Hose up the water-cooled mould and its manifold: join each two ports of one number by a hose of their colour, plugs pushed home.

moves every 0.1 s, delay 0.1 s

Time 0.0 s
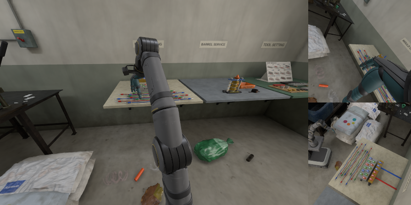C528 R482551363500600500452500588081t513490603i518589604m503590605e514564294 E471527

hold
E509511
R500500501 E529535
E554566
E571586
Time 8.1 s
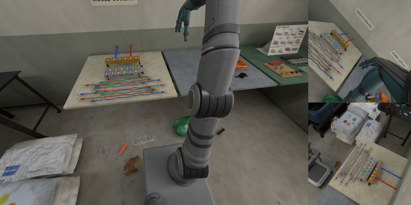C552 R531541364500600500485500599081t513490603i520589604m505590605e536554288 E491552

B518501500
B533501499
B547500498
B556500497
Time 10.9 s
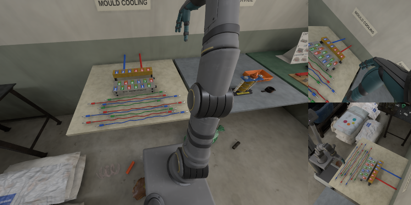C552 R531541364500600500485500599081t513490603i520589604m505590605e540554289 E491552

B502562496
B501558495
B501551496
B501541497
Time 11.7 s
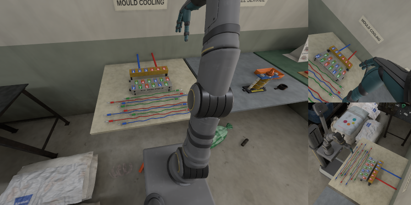C552 R531541364500600500485500599081t513490603i520589604m505590605e538554289 E491552

hold
hold
hold
hold
hold
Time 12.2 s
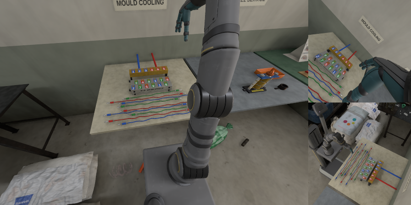C552 R531541364500600500485500599081t513490603i520589604m505590605e537554289 E491552

R509514503497500501500t500504501i500493501m500496500
R519529504494500502500t500509501i500487501m500490500
R529545504491500503500t500511501i500486501m500488500
R533554504490499503500t500513500i500489500m500488500
R533560504490498504500t500511500i500489500m500488500
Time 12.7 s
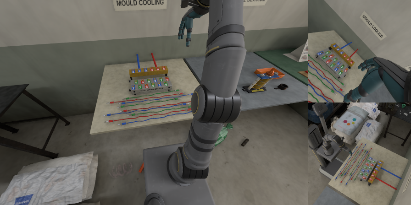C552 R536548365498600495485505599069t513497605i520577606m505581605e539552284 E491552

R531563504492498504500t500512500i500489500m500488500
R527566504494497504500t500513500i500489500m500488500
R523567503497496504500t500512500i500488500m500488500
R519569502499496504500t500510500i500494500m500489500
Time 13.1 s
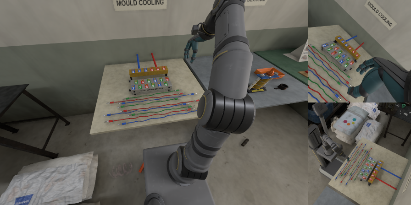C552 R546570366494599484482514597042t513511605i520564606m505567605e540550278 E491552

R516569502502496503500t500503500i500495500m500495500
R513570501504496502500t500503500m500496500
R511570501506496501500t500502499i500497499m500498499
R509570500507497499500t501515496i499492497m500492497
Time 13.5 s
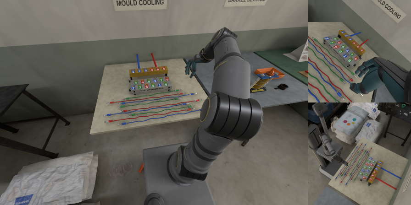C552 R553593366490598485476512596026t513519605i520557606m505558605e541550275 E491552

R508570500509498497500t500501500i500499500m500499500
R508570500509499495500t501509498i500496499m500496499
R507570500510499493500t499495502i501504502m500503502
R507570501509500491500
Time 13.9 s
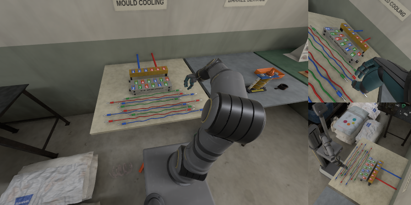C552 R556618366492600494474503596015t513526603i519553605m505554604e541550274 E491552

R507569501508501490500i500504501m500503501
R507561500506501491500
R506551499504501492500t500499500
R504532499
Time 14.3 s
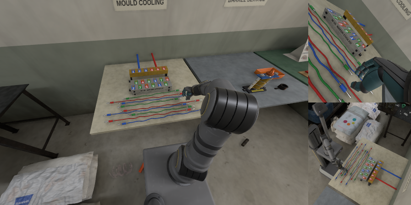C552 R559641366502600504474497596021t512523605i520556606m505556605e543551280 E491552

R502517500501501497500
hold
hold
hold
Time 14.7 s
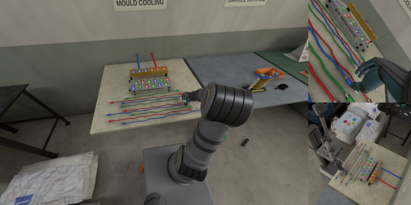C552 R560650366507600506475496597021t512522605i520556606m505556605e544552284 E491552

hold
hold
R499500502
hold
R499500502
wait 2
R500513502500498500500t500501500i500499500
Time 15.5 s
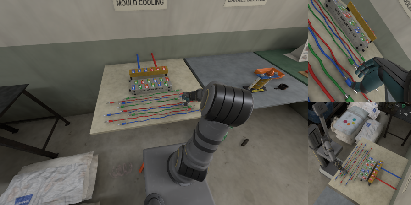C552 R560650366507600506475496597021t512522605i520556606m505556605e544552284 E491552

R500525503501497500500t501506499i500497499m500497499
R500532502t500501500i500499500m500499500
R501528501i500499500m500499500
R500518500t500499500
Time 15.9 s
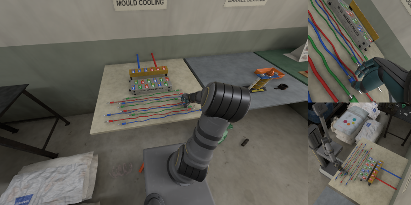C552 R560656367507600507472495596016t513525604i520554605m505554605e547554288 E491552

R500509501
hold
R500507502t501499501
hold
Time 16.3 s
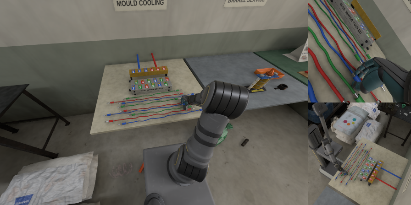C552 R560659367507599507472495596017t512525604i520554605m505555605e548556291 E491552

hold
Rt501498501
Rt501500501i500497500m500497500
R501504502500499500500t501503501i500495500m500495500
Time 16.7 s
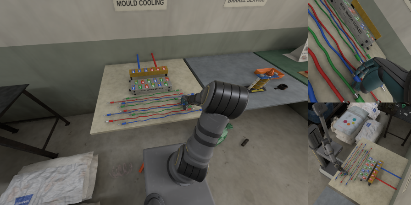C552 R560659367507599507472495596017t512525604i520554605m505555605e548556291 E491552

R501501501i500495500
R501500502t501504500i500494500m500495500
Rt501500500i500499500m500495500
R500501500m500495500
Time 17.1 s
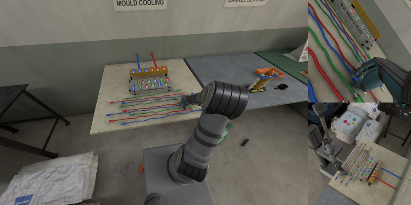C552 R560659367508599506472496596012t512526605i520550606m505550605e548555291 E491552

R500501499t500504499i500497499m500500499
R500502498t500509498i499494499m500499499
R500502499t501512497i499492498m500497498
R500504500m500495497
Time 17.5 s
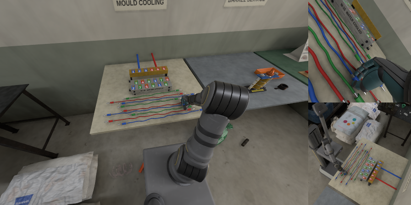C552 R560659366507599507472495596010t512526604i520550606m505549605e548555290 E491552

R500506500t501512497i499492497m499494497
R500508500
R500509500
hold
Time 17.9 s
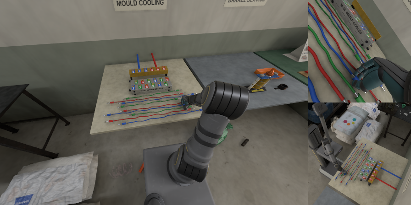C552 R560659366507599508472495596009t512527604i521549606m505549605e548555291 E491552

R501510501
hold
hold
hold
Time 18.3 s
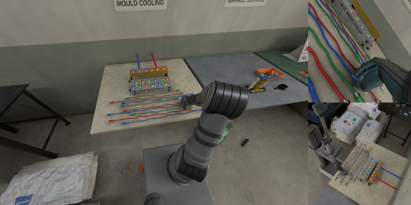C552 R560659367508599507472495596009t512527604i521549606m505549605e548555291 E491552

R501511501t502509497i498494498m500496498
R501512501t502508498m500496499
R501513501t502507498i499495498m500497499
Rt502507499
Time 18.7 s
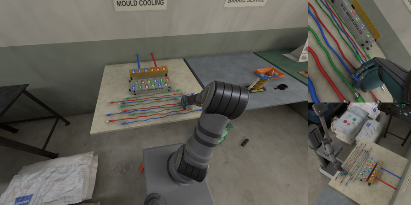C552 R560659367508599507472495596009t511527604i520549606m505549605e548555291 E491552

Rt502506499i499496499
Ri499496499
hold
Rt502505499m500498499
hold
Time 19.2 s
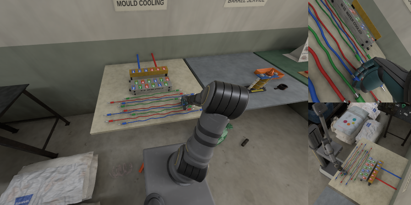C552 R560659367508599507472495596009t511527604i520549605m505549605e548555291 E491552

Rt502507499i499495499m500497499
R502510500t503515496i499492497m500493497
R502507500t504523492i498488496m500489495
Rt504525491i497487495
